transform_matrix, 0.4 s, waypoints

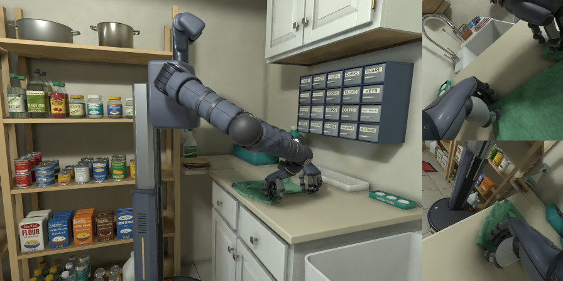R 456 -117 922, 1 0 -100, -71 70 0, 24, tips 15 27 124, 21 66 125, 4 66 125, -13 67 121, -28 69 110. L 624 21 920, 0 0 -100, -40 92 0, 24, tips 15 -27 124, 21 -66 125, 4 -66 125, -13 -67 122, -27 -69 109. Base. Camera 288 -1078 1286, -9 99 -13, 100 10 1
right matrix: -0.701 -0.713 0.005 0.456 -0.713 0.701 0.002 -0.117 -0.005 -0.002 -1.000 0.922; gripper: 0.024; thumb: 0.015 0.027 0.124; index: 0.021 0.066 0.125; middle: 0.004 0.066 0.125; ring: -0.013 0.067 0.121; little: -0.028 0.069 0.110
left matrix: -0.916 -0.402 0.000 0.624 -0.402 0.916 0.001 0.021 0.000 0.001 -1.000 0.920; gripper: 0.024; thumb: 0.015 -0.027 0.124; index: 0.021 -0.066 0.125; middle: 0.004 -0.066 0.125; ring: -0.013 -0.067 0.122; little: -0.027 -0.069 0.109
base: 0.000 0.000 0.000

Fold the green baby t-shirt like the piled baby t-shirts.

right matrix: -0.701 -0.713 0.004 0.457 -0.713 0.701 0.002 -0.118 -0.004 -0.001 -1.000 0.921; gripper: 0.010; thumb: 0.015 0.034 0.124; index: 0.021 0.058 0.125; middle: 0.004 0.059 0.125; ring: -0.013 0.059 0.121; little: -0.028 0.058 0.110
left matrix: -0.916 -0.401 -0.002 0.624 -0.401 0.916 -0.002 0.022 0.002 -0.001 -1.000 0.916; gripper: 0.008; thumb: 0.015 -0.036 0.125; index: 0.021 -0.059 0.125; middle: 0.004 -0.057 0.125; ring: -0.013 -0.058 0.122; little: -0.027 -0.060 0.109
